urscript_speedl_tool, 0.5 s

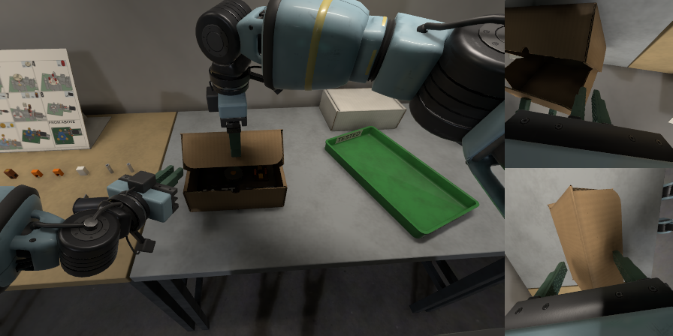R -39 306 394, -1 99 10, 11 10 -99, 85. L -172 363 336, 27 29 92, -96 -3 29, 12. Base. Head -5 46. Camera 499, 0 72 69, 100 0 0

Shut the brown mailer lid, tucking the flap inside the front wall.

speedl(in_tool([0.000, 0.000, 0.000, 0.00, 0.00, 0.00]), a=5) # right
rq_move(58) # right
speedl(in_tool([0.036, 0.017, 0.065, 0.54, 0.07, 0.13]), a=5) # left
rq_move(255) # left
set_base([0.000, 0.000, 0.000])
set_head([0.00, 0.00])
